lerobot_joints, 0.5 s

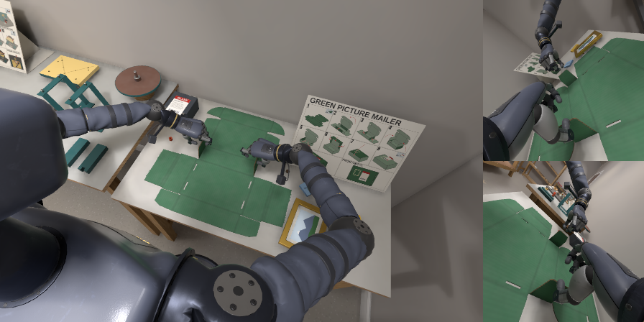R joints 54 41 -77 71 127 -45 -91, 567 -138 100, 16 29 -94, 7 95 30, 22, tips 17 21 107, 17 72 107, 6 44 74, -10 40 66, -21 39 59. L joints 57 35 -82 72 124 -40 -85, 568 70 99, 15 -29 -94, -5 95 -30, 22, tips 17 -21 106, 17 -73 108, 6 -44 74, -10 -40 66, -21 -39 60. Torso joints 810. Base. Camera 81 -221 885, 51 13 -85, 32 -95 4
{"right_j1.pos": 54.2, "right_j2.pos": 41.2, "right_j3.pos": -76.8, "right_j4.pos": 71.2, "right_j5.pos": 127.0, "right_j6.pos": -45.1, "right_j7.pos": -90.8, "right_grip.pos": 23, "right_thumb_x.pos": 17.0, "right_thumb_y.pos": 21.1, "right_thumb_z.pos": 106.6, "right_index_x.pos": 16.7, "right_index_y.pos": 72.3, "right_index_z.pos": 107.3, "right_middle_x.pos": 6.3, "right_middle_y.pos": 43.5, "right_middle_z.pos": 74.0, "right_ring_x.pos": -9.7, "right_ring_y.pos": 40.0, "right_ring_z.pos": 66.1, "right_little_x.pos": -21.1, "right_little_y.pos": 39.1, "right_little_z.pos": 59.3, "left_j1.pos": 57.1, "left_j2.pos": 34.5, "left_j3.pos": -81.6, "left_j4.pos": 71.5, "left_j5.pos": 124.1, "left_j6.pos": -39.7, "left_j7.pos": -85.0, "left_grip.pos": 23, "left_thumb_x.pos": 16.6, "left_thumb_y.pos": -21.3, "left_thumb_z.pos": 106.4, "left_index_x.pos": 16.6, "left_index_y.pos": -72.6, "left_index_z.pos": 107.5, "left_middle_x.pos": 6.1, "left_middle_y.pos": -43.6, "left_middle_z.pos": 74.1, "left_ring_x.pos": -9.7, "left_ring_y.pos": -39.9, "left_ring_z.pos": 66.1, "left_little_x.pos": -21.5, "left_little_y.pos": -38.9, "left_little_z.pos": 59.6, "t1.pos": 809.6, "forward.pos": 0.0, "left.pos": 0.0, "turn_left.pos": 0.0}

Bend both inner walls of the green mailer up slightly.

{"right_j1.pos": 55.7, "right_j2.pos": 49.9, "right_j3.pos": -78.6, "right_j4.pos": 68.7, "right_j5.pos": 126.5, "right_j6.pos": -55.7, "right_j7.pos": -94.7, "right_grip.pos": 23, "right_thumb_x.pos": 16.8, "right_thumb_y.pos": 21.6, "right_thumb_z.pos": 106.6, "right_index_x.pos": 16.4, "right_index_y.pos": 72.3, "right_index_z.pos": 107.3, "right_middle_x.pos": 6.3, "right_middle_y.pos": 43.6, "right_middle_z.pos": 74.7, "right_ring_x.pos": -9.7, "right_ring_y.pos": 40.6, "right_ring_z.pos": 66.2, "right_little_x.pos": -20.8, "right_little_y.pos": 39.1, "right_little_z.pos": 59.5, "left_j1.pos": 58.7, "left_j2.pos": 44.8, "left_j3.pos": -83.6, "left_j4.pos": 72.4, "left_j5.pos": 123.4, "left_j6.pos": -49.7, "left_j7.pos": -87.5, "left_grip.pos": 23, "left_thumb_x.pos": 16.8, "left_thumb_y.pos": -21.2, "left_thumb_z.pos": 106.4, "left_index_x.pos": 16.4, "left_index_y.pos": -72.7, "left_index_z.pos": 107.6, "left_middle_x.pos": 6.1, "left_middle_y.pos": -43.7, "left_middle_z.pos": 73.8, "left_ring_x.pos": -9.8, "left_ring_y.pos": -40.0, "left_ring_z.pos": 65.8, "left_little_x.pos": -21.4, "left_little_y.pos": -38.9, "left_little_z.pos": 59.7, "t1.pos": 809.0, "forward.pos": 0.0, "left.pos": 0.0, "turn_left.pos": 0.0}
